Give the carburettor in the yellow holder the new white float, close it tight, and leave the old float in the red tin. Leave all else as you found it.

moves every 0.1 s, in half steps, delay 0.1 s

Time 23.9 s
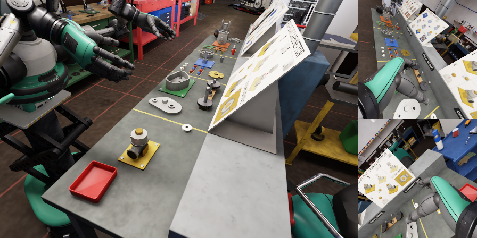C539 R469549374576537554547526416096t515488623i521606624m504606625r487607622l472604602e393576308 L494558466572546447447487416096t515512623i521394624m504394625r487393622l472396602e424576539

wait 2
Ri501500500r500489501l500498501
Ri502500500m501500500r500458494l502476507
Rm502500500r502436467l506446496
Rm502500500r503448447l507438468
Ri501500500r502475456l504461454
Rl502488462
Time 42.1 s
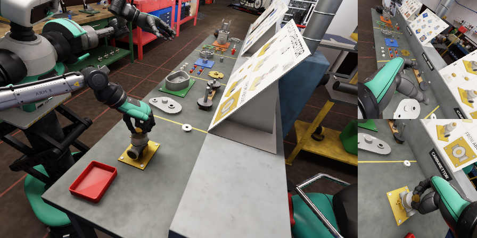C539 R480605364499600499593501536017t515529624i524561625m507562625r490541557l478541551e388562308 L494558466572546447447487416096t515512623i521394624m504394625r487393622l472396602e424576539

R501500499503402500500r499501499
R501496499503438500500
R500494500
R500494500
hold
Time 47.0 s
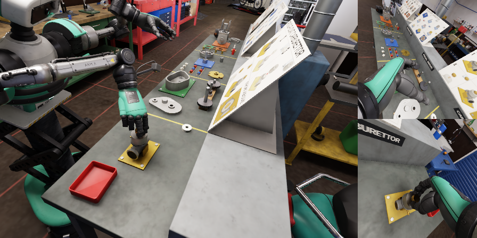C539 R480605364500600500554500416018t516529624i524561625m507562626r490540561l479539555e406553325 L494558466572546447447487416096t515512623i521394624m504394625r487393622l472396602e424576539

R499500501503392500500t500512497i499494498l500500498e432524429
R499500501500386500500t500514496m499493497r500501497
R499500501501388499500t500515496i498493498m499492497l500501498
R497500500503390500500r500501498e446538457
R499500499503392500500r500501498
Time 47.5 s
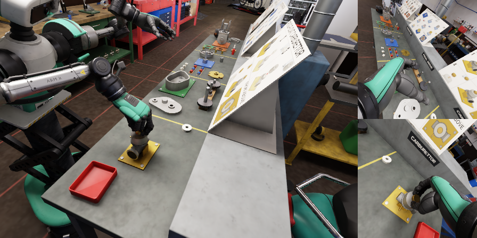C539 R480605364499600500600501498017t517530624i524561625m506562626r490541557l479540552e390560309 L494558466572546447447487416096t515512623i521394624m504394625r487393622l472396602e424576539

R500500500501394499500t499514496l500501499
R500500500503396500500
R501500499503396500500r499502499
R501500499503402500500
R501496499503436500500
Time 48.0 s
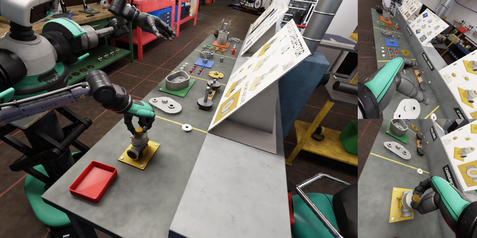C539 R480605364500600499562500578017t517529624i523561626m505562626r490543556l478541551e392569309 L494558466572546447447487416096t515512623i521394624m504394625r487393622l472396602e424576539

R503492500t497514496l500501500
hold
hold
hold
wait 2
Rt496515495m501494497
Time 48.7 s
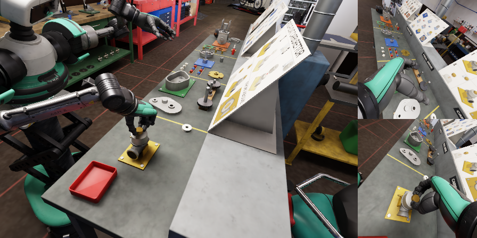C539 R480605364500600500553500585017t517529625i523561626m505561626r490543556l478542551e394570310 L494558466572546447447487416096t515512623i521394624m504394625r487393622l472396602e424576539

hold
hold
hold
hold
hold
hold
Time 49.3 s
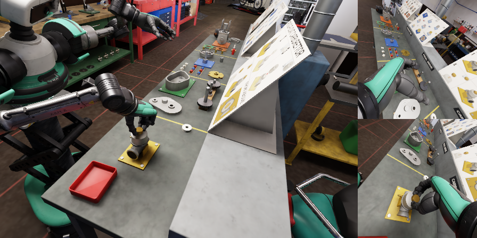C539 R480605364500600500553500585017t516529624i523561626m507562626r490543556l478542551e394570310 L494558466572546447447487416096t515512623i521394624m504394625r487393622l472396602e424576539

R503498500500516500500t498507498i500496499m500497499
R501502499500536500500t501500500i500499500m500499500
R501502499500564500500t500499500i500501500m500501500
R500502500500586500500t500499500i499502500m500502500
R499500501500596500500t500498500i499503500m500503500
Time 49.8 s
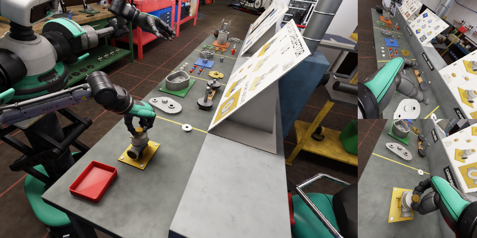C539 R480605364499600500583500556021t515527625i524562626m507564626r490543556l478542551e389568307 L494558466572546447447487416096t515512623i521394624m504394625r487393622l472396602e424576539

R499498501500598500500t500498500i500503500m500503500
R499498501500598500500t500495500i500508500m500506500r500498504l501499503
R499500501497598500500t500498500i500506500l500499503e532468524
R500500500497598500500r500498507l501498506
R503500500497600500500r500500504l500499502e555464547
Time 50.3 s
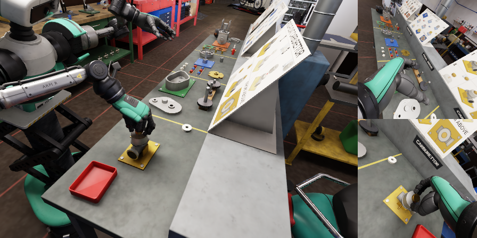C539 R480605364500600501596500473032t515523625i523570626m507570626r490541560l478541554e393561311 L494558466572546447447487416096t515512623i521394624m504394625r487393622l472396602e424576539

R503498500499600501500r500500504l501498503
R500498500499600501500l501499503
R499498501499598501500r500500502l501499503e563482567
R499500501497592503500r500500502e556478571
R499498501497560503500l500500501
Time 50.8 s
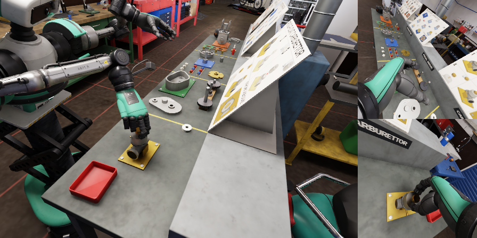C539 R480605364501600501548500412032t515524625i523570626m507570626r490541564l479539558e406556323 L494558466572546447447487416096t515512623i521394624m504394625r487393622l472396602e424576539

R497502500499524501500r500499501
Rr500499501
hold
hold
hold
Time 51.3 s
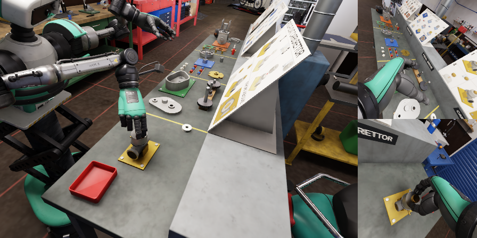C539 R480605364501600500531500405032t515524625i523570626m507570626r490540566l478539559e410554329 L494558466572546447447487416096t515512623i521394624m504394625r487393622l472396602e425576539

Rt500506500i500493500m499494500
hold
Ri500493500m500493500
Rt500500499i500493499m500494499
Ri500493499m500494499
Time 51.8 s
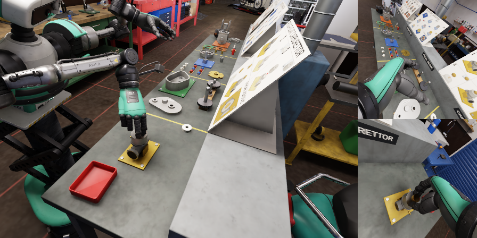C539 R480605364500600500531500405021t515527625i523563626m506564626r490540566l478539559e410554329 L494558466572546447447487416096t515512623i521394624m504394625r487393622l472396602e425576539

Rt500504499i500497499m500498499
Rt500510498i500497499m500497498r500500498l501500499
Rt501516496i499495498m500495497r500500497l501500497
R500498503500488500500t501517496i499493498
R500498500500464500500t501515496m499493497r500500497
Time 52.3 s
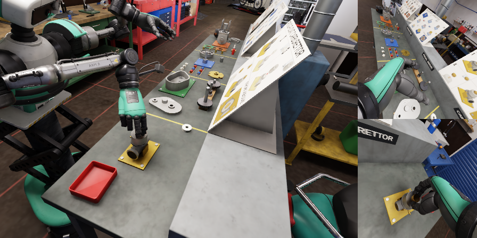C539 R480605364500600500532500405018t515529624i524562626m507562625r490540564l479539557e410554329 L494558466572546447447487416096t515512623i521394624m504394625r487393622l472396602e425576539

R500498500501434501500r500500497l501501497e462498459
R500500500501408501500
R499500501501392501500r500500497
R497500500501386499500r500501497l500500498e427528432
R497500500503386500500
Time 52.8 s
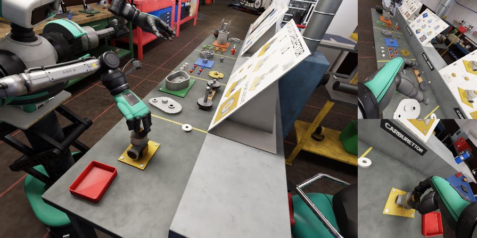C539 R480605364499600500587501450017t516529624i524561626m505562625r490540560l479540554e400556317 L494558466572546447447487416096t515512623i521394624m504394625r487393622l472396602e425576539

R499500501503390500500
R500500500503392500500i498492497r500501498l500501499
R500500500503394500500
R500500500503396500500
R500500500503398500500
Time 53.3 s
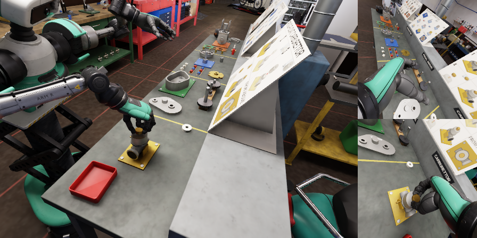C539 R480605364499600499590501544017t516529624i524561625m505562625r490541557l479541552e389565307 L494558466572546447447487416096t515512623i521394624m504394625r487393622l472396602e424576539

R503498500503404500500m501494498r500501499l500501499
R503496500503438500500
R501492501503474500500
Rt497514496m500495498r499501499
R500494500500500500500
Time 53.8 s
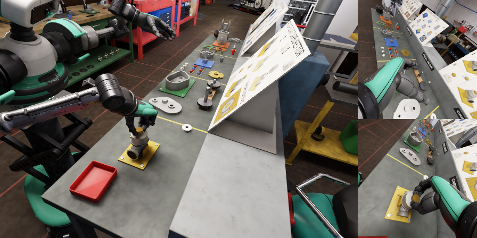C539 R480605364500600501552500585017t518529624i524561625m507562625r490542556l478542551e394571309 L494558466572546447447487416096t515512623i521394624m504394625r487393622l472396602e424576539

hold
hold
hold
hold
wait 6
R501498501500518500500t498507498i499496499m500497499
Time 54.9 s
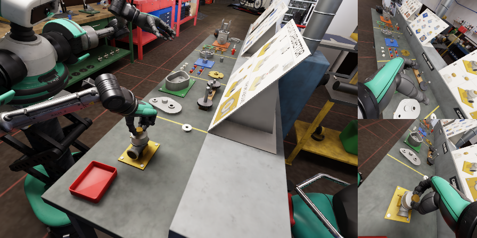C539 R480605364500600500553500585018t517529624i524561625m507562625r490543556l478542551e394571309 L494558466572546447447487416096t515512623i521394624m504394625r487393622l472396602e424576539

R501500501500538500500t501500500i500499500m500499500
R500500500499564501500t500499500i500501500m500501500
R500500500499584501500t501499500i500502500m500502500
R499500501500596500500t501499500i500503500m500503500
R499500501500598500500t501498500i500503500m500503500
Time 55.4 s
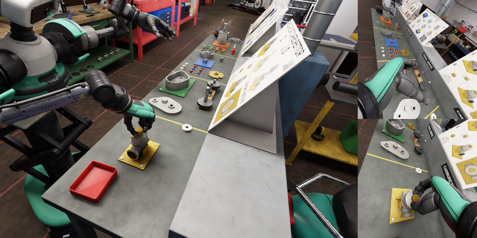C539 R480605364499600500587501549022t516526625i524563626m507563625r490543556l478542551e389568307 L494558466572546447447487416096t515512623i521394624m504394625r487393622l472396602e424576539

R499500501500598500500t500496500i500506500m500506500r500499504l500499503e516466516
R499500501497598500500t499497500
R500498500497598500500t498499500i500504500r500498507l501498506
R500500500497600500500e558470544
R501500499497600500500r500501503l500500503
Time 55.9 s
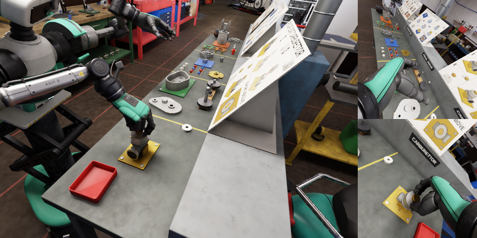C539 R480605364500600501593500464031t516523625i524569626m507570625r490541561l478540555e397560313 L494558466572546447447487416096t515512623i521394624m504394625r487393622l472396602e424576539

R500498500497600500500r500500502l500500502e563472564
R499500499497600503500r500500502l500500502
R499498499497592503500e555472572 Le499498501
R499502501497560503500
Rr500499501
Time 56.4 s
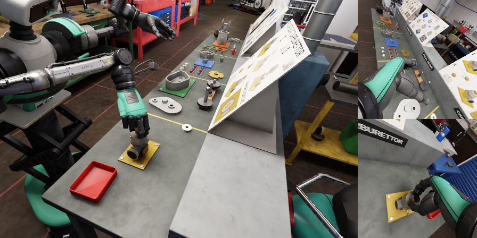C539 R480605364501600501541501409031t515524625i524570626m507570625r490541565l478539559e409555326 L494558466572546447447487416096t515512623i521394624m504394625r487393622l472396602e424575539

hold
hold
hold
hold
Rt500506500i500494500m500495500
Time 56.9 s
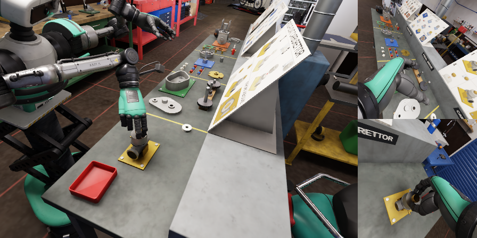C539 R480605364500600500531500405031t515524625i524570626m507570625r490540566l478540559e410554329 L494558466572546447447487416096t515512623i521394624m504394625r487393622l472396602e424575539

hold
R499498499i500494500m500495500
Ri500494500m500495500
Rt500500499i500494500m500495500
Rt500501500i500498500m500499500
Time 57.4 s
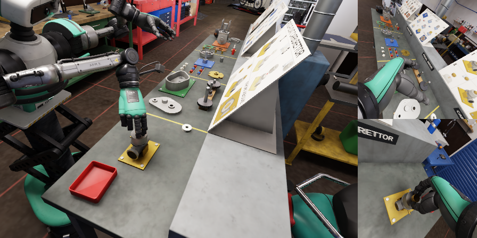C539 R480605364500600500531500405020t515528625i524563626m507564626r490540566l478540559e410554329 L494558466572546447447487416096t515512623i521394624m504394625r487393622l472396602e424575539

Rt500508498i499498498m500498498
Rt501514497i499496498m499496498r500500497l501500498
Rt501517495i499494497m499494497
Ri499493498r500500497l501501497
R499498499500488500500m500493497r500500497e492492494
R499498499500464500500t501514496l501500498
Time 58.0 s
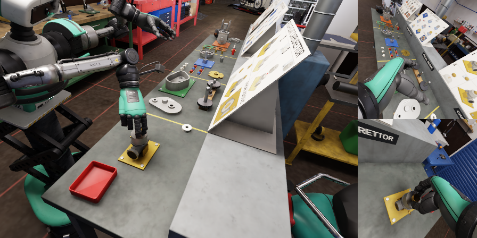C539 R480605364500600500532500405017t515530624i524562625m506563625r490540563l479540556e410554329 L494558466572546447447487416096t515512623i521394624m504394625r487393622l472396602e424575539

R499500499503434500500i498493498r500500497l500500498
R499500499503408500500l500500498e441512435
R497500500501392501500t500514496r500501497l500500498
R499500501500386500500e428526433
R499500501501386499500t499514496i499492498m500494498r500501498l500501498
